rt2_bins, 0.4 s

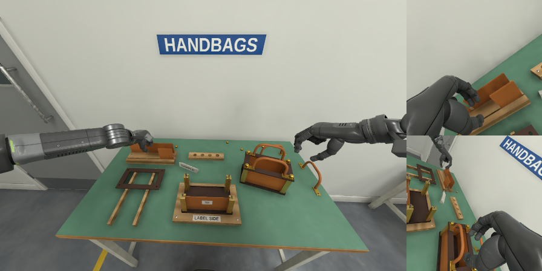R 418 -311 1103, 13 12 -98, 70 69 18, 31, tips 15 23 125, 24 70 126, 6 69 125, -10 40 66, -21 39 59. L 577 299 958, 17 -1 -98, -98 -1 -17, 22, tips 15 -28 125, 24 -65 125, 6 -65 125, -10 -40 66, -22 -39 59. Base. Camera 94 3 1411, 79 4 -61, 4 -100 0

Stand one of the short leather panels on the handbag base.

0 128 128 128 128 128 128 172 128 128 128 128 128 128 128 128 128 128 128 128 128 128 128 174 188 120 128 129 126 197 128 128 128 128 128 128 128 128 128 128 128 128 128 128 128 128 128 128
